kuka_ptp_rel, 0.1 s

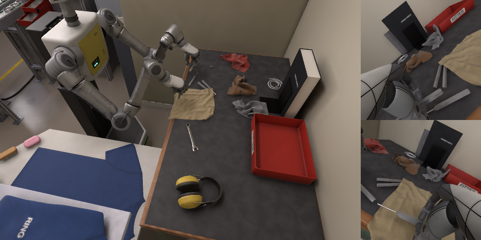R joints 39 14 -26 119 16 -106 48, 630 -75 991, 4 18 -98, 100 4 5, 0, tips 18 41 123, 19 62 123, 7 48 68, -11 47 60. L joints 39 14 -15 116 12 -106 25, 664 161 1002, 9 -1 -100, -99 13 -9, 0, tips 18 -40 122, 19 -62 124, 7 -49 68, -11 -46 61. Torso joints 717. Base. Camera 825 -915 1820, -14 61 -78, 98 21 -1

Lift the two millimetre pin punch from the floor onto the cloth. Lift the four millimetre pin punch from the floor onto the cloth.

R: PTP_REL {A1 0.00, A2 -0.02, A3 -0.03, A4 0.12, A5 -0.04, A6 -0.09, A7 0.03}
L: PTP_REL {A1 -0.03, A2 0.01, A3 0.02, A4 0.14, A5 0.00, A6 -0.08, A7 0.01}
SET_base({forward 15.6, left -9.9, turn_left -0.03})
